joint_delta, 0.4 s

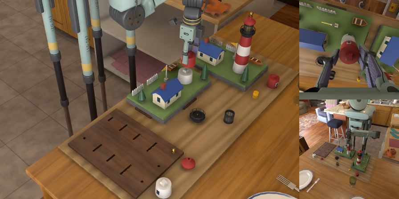R joints -77 104 64 136 62 98 104, 519 28 159, 0 1 -100, -22 98 1, 51. Torso joints 585. Base. Camera 1171 -940 996, -49 55 -68, 75 66 0

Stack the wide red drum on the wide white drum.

R506463525532537497618496 T501 B500500500
